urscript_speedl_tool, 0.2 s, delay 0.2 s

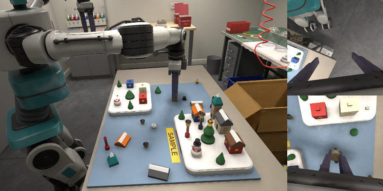R 117 425 727, 0 100 0, 23 0 97, 25. L -325 209 1092, 0 100 0, -55 0 83, 128. Base. Camera 473, -3 51 86, 100 6 0

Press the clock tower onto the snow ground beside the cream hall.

speedl(in_tool([0.031, 0.014, -0.142, 0.00, 0.00, -0.12]), a=5) # right
rq_move(254) # right
speedl(in_tool([0.000, 0.000, 0.000, 0.00, 0.00, 0.00]), a=5) # left
rq_move(0) # left
set_base([0.000, 0.000, 0.00])
